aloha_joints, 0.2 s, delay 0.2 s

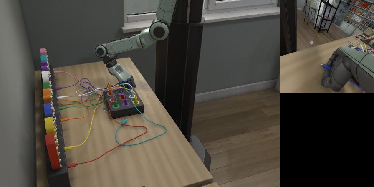R joints 85 5 67 13 -108 -141, 120 -247 -1, -17 10 -98, 50 86 0, 10, tips 22 36 129, 24 77 131, 8 52 90, -14 49 79. Torso joints 826. Base. Camera 1432 187 840, -82 -22 -53, -26 97 -1
[1.485, 0.088, 1.175, 0.233, -1.893, -2.461, 0.09, 0.022, 0.036, 0.129, 0.024, 0.077, 0.131, 0.008, 0.052, 0.090, -0.014, 0.049, 0.079, 0.826, 0.000, 0.000, 0.000]

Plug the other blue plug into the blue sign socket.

[1.418, 0.190, 0.996, 0.156, -1.900, -2.383, 0.09, 0.022, 0.036, 0.129, 0.024, 0.077, 0.131, 0.008, 0.052, 0.089, -0.014, 0.049, 0.079, 0.826, 0.000, 0.000, 0.000]
